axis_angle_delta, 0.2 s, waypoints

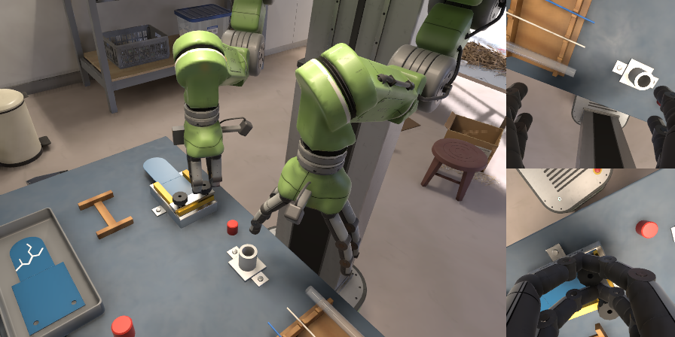R 337 -52 887, 1 0 -100, 54 84 1, 0, tips 19 -10 147, 18 -3 142, -18 9 147, -18 2 142. L 359 198 944, 0 0 -100, 23 -97 0, 126, tips 18 74 147, 18 -74 147, -18 -74 147, -18 74 147. Base. Camera 705 375 1377, -60 -50 -62, -67 74 5

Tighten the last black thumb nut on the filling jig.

right position: 0.0 0.0 -0.3; rotation: 0.01 0.03 -1.00 17.5; thumb: 0.0 1.5 -0.7; index: 0.0 -0.7 -0.5; middle: 0.0 -2.1 -1.1; ring: 0.0 0.7 -0.5
left position: 0.1 0.0 0.0; rotation: 0.08 1.00 0.00 0.1
base: 0.0 0.0 0.0
